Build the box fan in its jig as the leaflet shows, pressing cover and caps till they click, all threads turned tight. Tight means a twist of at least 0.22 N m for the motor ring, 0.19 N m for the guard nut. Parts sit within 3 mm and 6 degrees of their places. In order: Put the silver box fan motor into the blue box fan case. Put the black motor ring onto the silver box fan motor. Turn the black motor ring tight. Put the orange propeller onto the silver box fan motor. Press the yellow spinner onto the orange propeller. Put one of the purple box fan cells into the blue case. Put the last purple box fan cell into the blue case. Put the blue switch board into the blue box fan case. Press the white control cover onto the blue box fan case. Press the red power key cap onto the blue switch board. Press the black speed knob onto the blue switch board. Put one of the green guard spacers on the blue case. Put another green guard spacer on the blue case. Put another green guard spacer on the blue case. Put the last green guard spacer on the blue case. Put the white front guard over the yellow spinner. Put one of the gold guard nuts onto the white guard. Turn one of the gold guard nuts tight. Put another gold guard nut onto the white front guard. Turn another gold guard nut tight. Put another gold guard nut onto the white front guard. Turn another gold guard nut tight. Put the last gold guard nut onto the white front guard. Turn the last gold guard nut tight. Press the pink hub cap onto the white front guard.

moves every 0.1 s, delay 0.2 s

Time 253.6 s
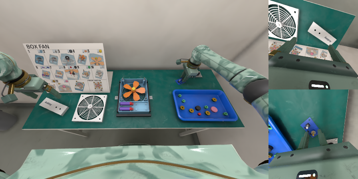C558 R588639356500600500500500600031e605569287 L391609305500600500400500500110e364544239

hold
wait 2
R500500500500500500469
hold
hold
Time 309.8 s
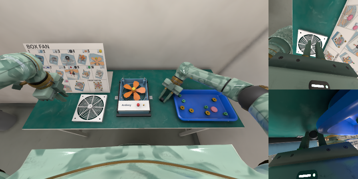C558 R545640316450571450571500429026e605573285 L414609303500600499499501600016e367553249

R505485502515490487500
R506494503520487484500
R506499505522486484500
R507501506523486485500
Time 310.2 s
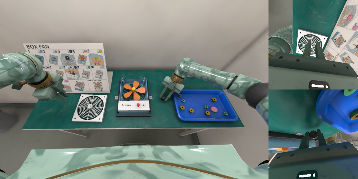C558 R547635316467585459579500438026e609567285 L414609303500600500499500600016e367553249

R507501506525486485500
R505501506526486486500
R504501507527486488500e504506493
R504501507527486490500
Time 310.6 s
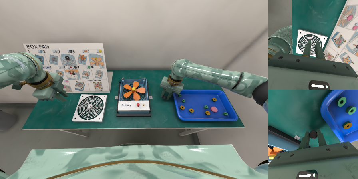C558 R550635319495599489590500456026e611565285 L414609303500600499499501600016e367553249

R504499508527486492500
R502498508528485493500
R501498508529485494500
R501498508528486496500
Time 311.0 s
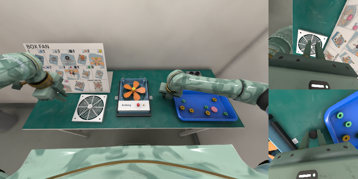C558 R551635322507595529597500477026e614569280 L414609303500600499499501600016e367553249

R501501506526488498500
R500505504522490499500
R500511502514493499500e502506492
R500514501
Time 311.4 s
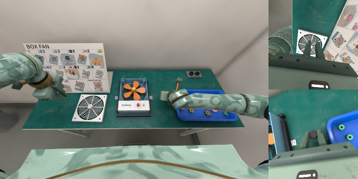C558 R551635325502576565600501496026e617574272 L414609303500600500499500600016e367553249

R500509501
hold
R501502499
hold
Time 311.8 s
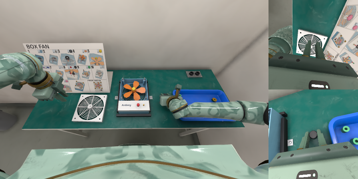C558 R551639326499570571600500501026e617575271 L414609303500600500499500600016e367553249

R501502499499500500516
hold
hold
hold
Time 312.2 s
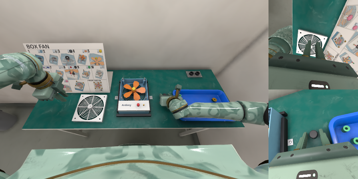C558 R551640325499570571600501501042e617575271 L414609303500600500499500600016e367553249

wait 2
R501499501498500499500
R501491501493497499500
R500482501486493499500
R499484499478488498500
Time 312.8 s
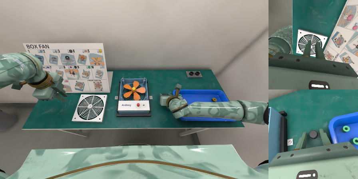C558 R551638325498574568600500503042e618573272 L414609303500600499499501600016e367553249

R499490498472485496500
R499493498470483494500
R500493498470483493500
R500493498472485492500
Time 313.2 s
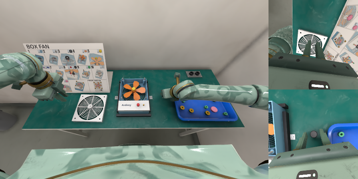C558 R551633325493593535597499524042e619561279 L414609303500600500499500600016e367553249

R500495498476487492500
R501502499485491494500
R501508499494496497500
R501507499
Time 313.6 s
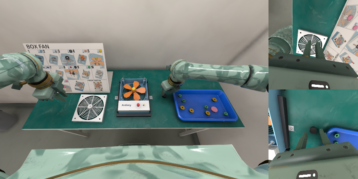C558 R551632324499600502591500542042e611556289 L414609303500600499499501600016e367553249

hold
hold
R500500500
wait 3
R499507499
